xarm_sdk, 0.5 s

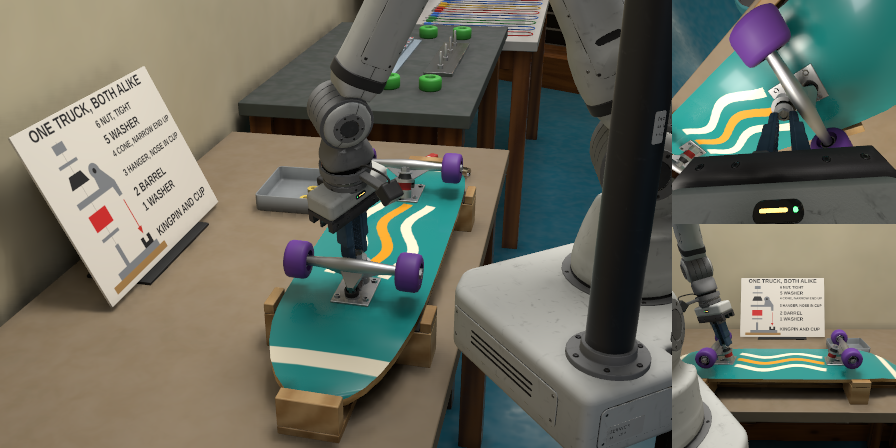R 303 278 956, 20 -16 -97, -32 92 -22, 13. Base. Camera -651 718 1489, 83 -36 -43, -41 -91 -3
arm.set_servo_cartesian([302.7, 278.4, 956.4, -167.1, 7.5, -158.8])
arm.set_gripper_position(103)
base.move(0.0, 0.0, 0.0)

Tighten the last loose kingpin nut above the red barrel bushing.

arm.set_servo_cartesian([302.3, 273.8, 955.4, -174.9, 14.0, -199.2])
arm.set_gripper_position(67)
base.move(-0.1, 0.1, 0.0)
